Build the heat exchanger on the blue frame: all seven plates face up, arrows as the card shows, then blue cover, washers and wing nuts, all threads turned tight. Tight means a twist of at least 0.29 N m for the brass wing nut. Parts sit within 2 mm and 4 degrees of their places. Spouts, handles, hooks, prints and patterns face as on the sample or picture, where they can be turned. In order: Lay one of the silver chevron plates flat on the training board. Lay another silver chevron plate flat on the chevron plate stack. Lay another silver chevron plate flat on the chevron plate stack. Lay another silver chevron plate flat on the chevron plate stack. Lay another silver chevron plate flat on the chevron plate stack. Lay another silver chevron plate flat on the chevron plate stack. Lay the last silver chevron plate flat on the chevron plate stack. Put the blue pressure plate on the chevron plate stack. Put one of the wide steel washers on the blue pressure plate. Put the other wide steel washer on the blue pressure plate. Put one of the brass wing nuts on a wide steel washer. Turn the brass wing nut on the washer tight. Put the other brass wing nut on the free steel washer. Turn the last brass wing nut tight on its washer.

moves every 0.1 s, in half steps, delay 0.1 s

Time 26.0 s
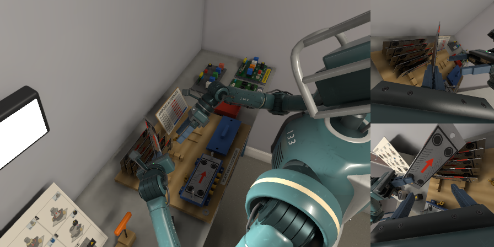C545 R502686420435565460499551586091e604680460 L486688402498546589585454526003e515688288

R469484500483534495500 L500492497504468479500
R467486494483534495500 L500492497504468479500
R467490488483536495500 L502492496504468479500
R465492482482536497500 L501492494504470479500
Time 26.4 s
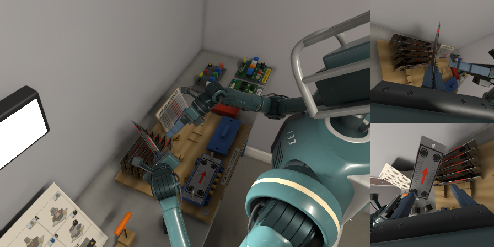C545 R495682421428563470523562575091e599682456 L486687401483546587568441544003e521693290

R465496479482534497500 L502494496503474482500
R465496479483534495500 L502496496503482487500
R466494481483532495500 L502496499502490493500
R471494483485530497500
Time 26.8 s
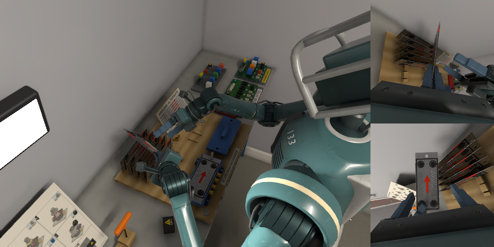C545 R488681417424562481542570558091e592684448 L487686400473548583549433555003e527698295

R483496488492518499500
hold
hold
R479516496
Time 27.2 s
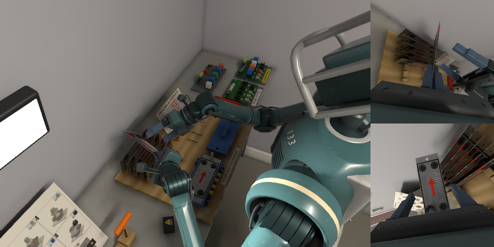C545 R484680414423562487551573546091e587685442 L487686400472548583548432556003e527698296

R458532493497498500500
R457532491 L499500498501500502500
R467526494
R482514497500500500500
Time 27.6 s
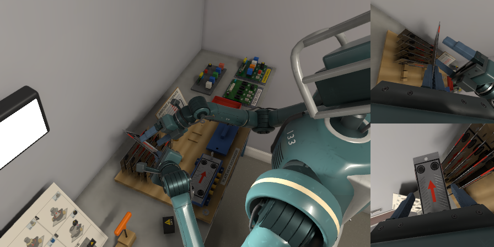C545 R477685413423562486551573546091e584684440 L486686400472548583548432556003e527698295

R494504499
hold
R500500500500500500460
R500500500500500500460
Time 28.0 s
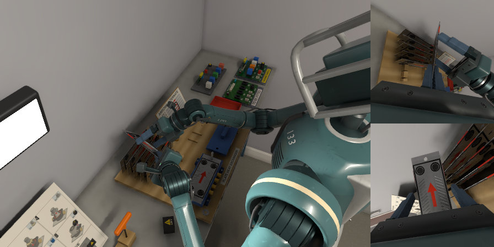C545 R474687413423562486551573546091e583684439 L486686400472548583548432556003e527698295

R500500500500500500460
R502498499500500500460
R502498499500500500490
R502500499500500500490
